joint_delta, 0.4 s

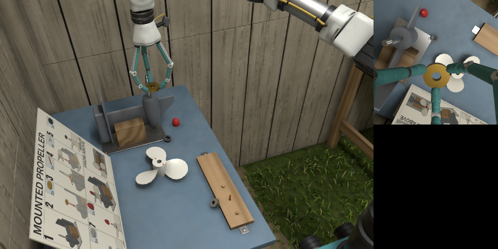R joints 132 60 -122 65 -74 97 91, 591 -481 1032, 0 1 -100, 0 100 1, 35, tips 0 -23 199, 21 13 199, -21 12 199. Torso joints 272. Base. Camera 729 330 1583, -21 -72 -66, -95 32 -5

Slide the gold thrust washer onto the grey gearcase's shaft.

R491496503345474531352485t500514496i481488493m518488493 B500500500
